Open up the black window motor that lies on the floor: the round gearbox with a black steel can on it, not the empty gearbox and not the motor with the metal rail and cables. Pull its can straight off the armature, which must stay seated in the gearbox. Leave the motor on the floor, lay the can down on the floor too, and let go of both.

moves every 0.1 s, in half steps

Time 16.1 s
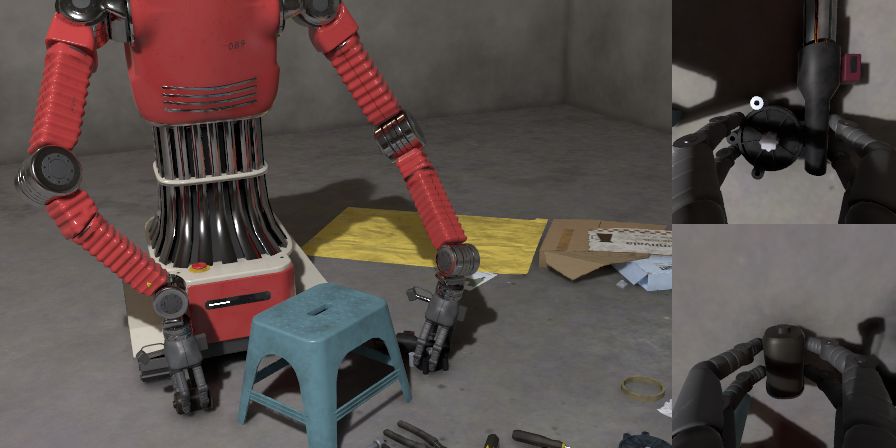C519 R419720620507600503461500592042t518471646i518530646m482530646r482471646e366596613 L549722661476597505537505593092t519556646i518448647m482447647r482552647e537605708

Rt500498500i500502500m500502500r500498500 Lt500502500i500498500m500498500r500501500
Rt500493500i500507500m500507500r500493500 Lt500505500i500494500m500494501r500506500
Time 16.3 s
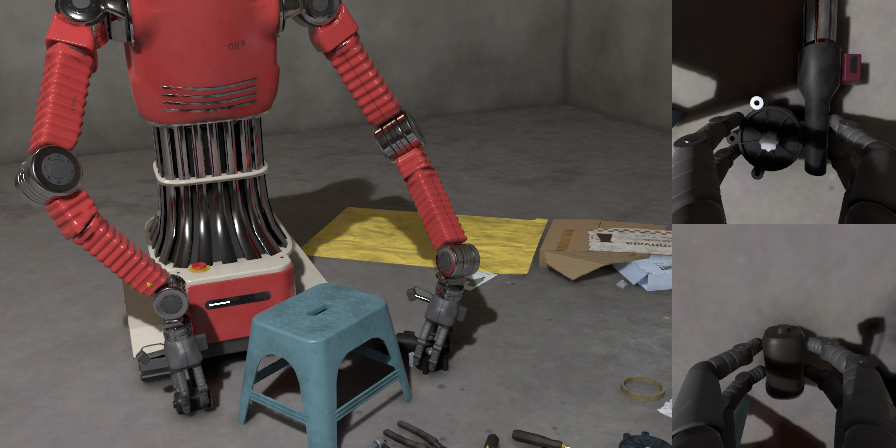C519 R419720620507600503461500592043t518470646i518530646m482530646r482471646e366596613 L549722661475597505537504593094t519557647i518447647m482446646r482553647e537605708

R500496500t500488501i500510500m500510500r500488500 L500494500t500506499i500490499m500491500r500510499
R500486500t500488501i500511500m500511500r500487500e501490490 L500486500t500507500i500489499m500491500r500512499
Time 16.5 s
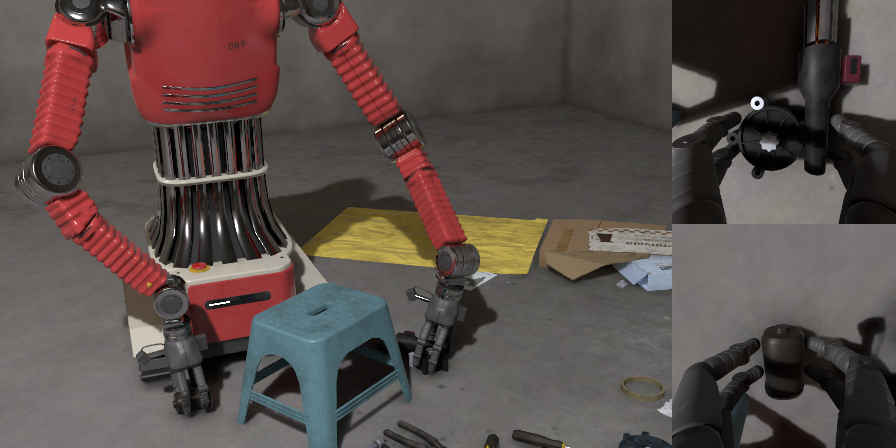C519 R419721620507600503461500592055t518464646i518535646m482535646r482465646e366596613 L549721660475597505537504593103t519561646i518442647m482441647r482558647e537605708

R499474498t500489500i500511500m500511500r500488500e494484485 L501476502t500508500i500489499m500490500r500511499
R499458498t500490500i500511500m500511500r500490500 L502460499t500507500i500491500m500491500r500509500
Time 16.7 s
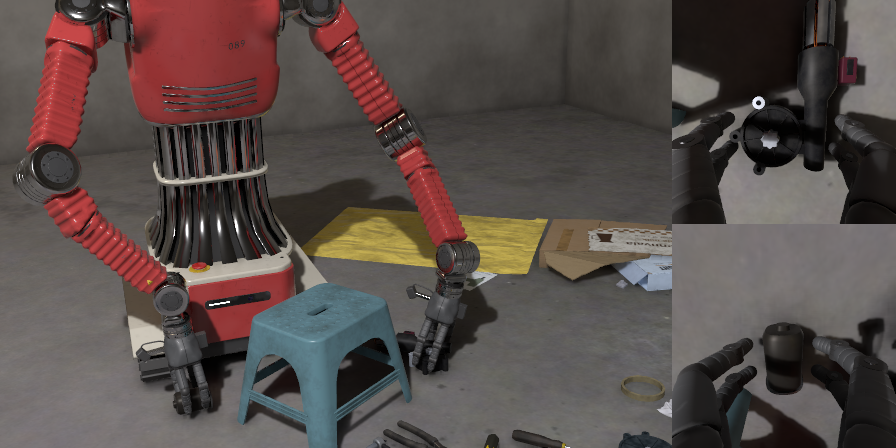C519 R419718620507600503461500592069t518457647i518542646m482542646r482457646e366594611 L549719660476597505537504593115t519566646i518435647m482435647r482565646e538604710

R500446500i500509500m500509500r500493500 L500446500t500504500r500505500
R502432499i500505500m500505500 L500430500m500498500
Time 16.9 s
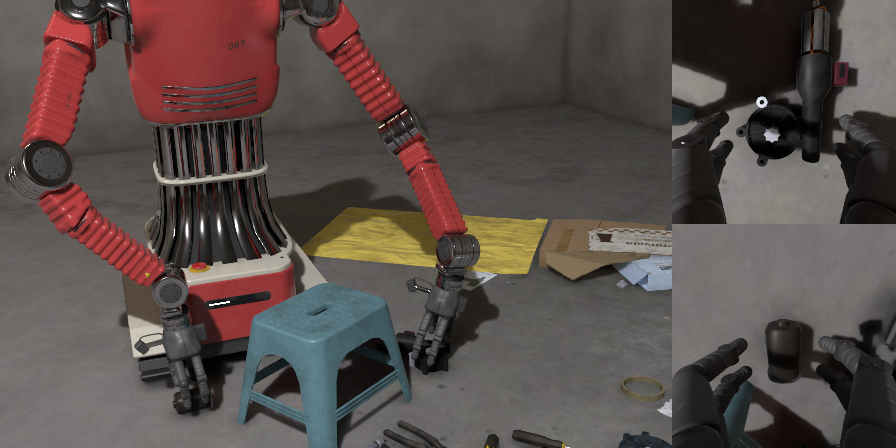C519 R419715620507600503461500592079t518452647i518547647m482547647r482453646e363591609 L549716660476597506537504593123t519570646i518430646m482430646r482570646e540602714

R500424500r500498500 L499422503
R500426500 L500426500
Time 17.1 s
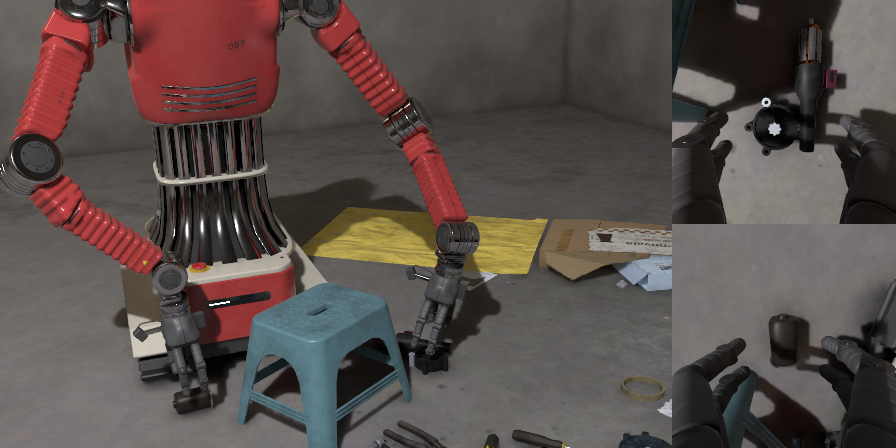C519 R419706620507600503461500592084t518450647i518550647m482550647r482450646e359588606 L549707661476597505537504593125t519570646i518429647m482429646r482571646e543599720

R500432500 L500432500
R500444500 L500444500
